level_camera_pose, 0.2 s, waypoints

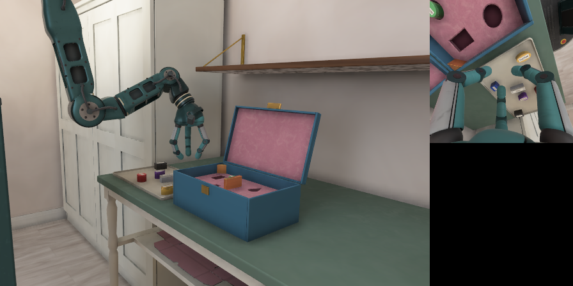R -78 214 1040, 1 100 1, -93 0 37, 43, tips 0 -29 152, 26 15 152, -26 15 152. Base. Camera 349, 0 17 99, 100 -2 0
R480553510501600501407500537043t500500500i500500500m500500500 B500500500

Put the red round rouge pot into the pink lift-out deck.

R470556517500600501409500541043
